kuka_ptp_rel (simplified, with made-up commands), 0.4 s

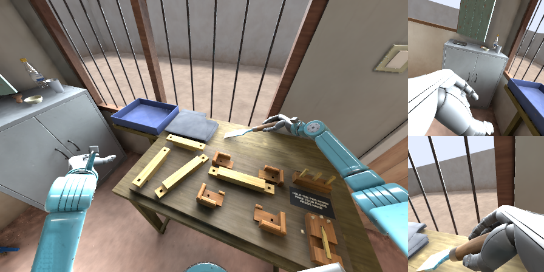R joints 38 45 -17 66 83 -37 19, 647 -411 133, 40 67 -63, 89 -46 8, 25, tips 11 22 124, 21 60 124, 4 64 125. L joints 9 17 -8 133 -21 -83 103, 507 300 189, 79 -22 -58, -26 -96 0, 31, tips 15 -15 125, 15 -79 126, 7 -43 74. Torso joints 316. Base. Head -9 43. Camera 147 -12 577, 72 -11 -68, -15 -99 0

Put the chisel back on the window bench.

R: PTP_REL {A1 -1.65, A2 -2.60, A3 3.00, A4 -6.42, A5 5.93, A6 0.13, A7 -11.58}
R: GRIP(10.1)
L: GRIP(31.7)
